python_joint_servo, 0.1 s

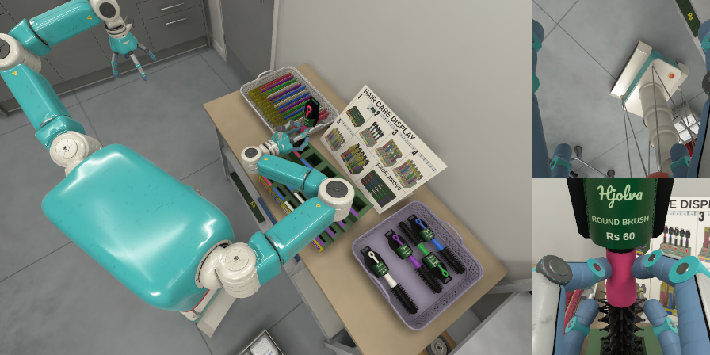R joints 81 39 -86 117 -5 -114 -121, 551 -171 259, 94 -34 0, -24 -66 -71, 39, tips 0 -17 122, 18 0 122, 0 35 123, -35 0 122. L joints 109 96 -91 99 -67 98 8, 401 457 317, 1 -1 -100, 96 -30 1, 126, tips 0 73 123, 73 0 123, 0 -73 123, -73 0 123. Torso joints 439. Base. Camera -6 -357 981, 40 23 -89, 56 -83 4
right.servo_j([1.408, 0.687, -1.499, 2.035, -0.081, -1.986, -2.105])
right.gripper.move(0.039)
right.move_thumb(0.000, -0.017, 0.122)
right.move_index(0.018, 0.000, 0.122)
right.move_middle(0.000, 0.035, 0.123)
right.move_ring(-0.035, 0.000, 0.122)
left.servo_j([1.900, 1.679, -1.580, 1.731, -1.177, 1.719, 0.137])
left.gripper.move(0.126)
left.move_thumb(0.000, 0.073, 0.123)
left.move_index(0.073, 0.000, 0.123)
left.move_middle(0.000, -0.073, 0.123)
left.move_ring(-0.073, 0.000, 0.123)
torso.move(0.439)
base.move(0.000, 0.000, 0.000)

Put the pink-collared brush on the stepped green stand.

right.servo_j([1.396, 0.683, -1.506, 2.029, -0.094, -1.984, -2.092])
right.gripper.move(0.024)
right.move_thumb(0.000, -0.007, 0.118)
right.move_index(0.002, 0.000, 0.113)
right.move_middle(0.003, 0.016, 0.117)
right.move_ring(-0.016, -0.001, 0.116)
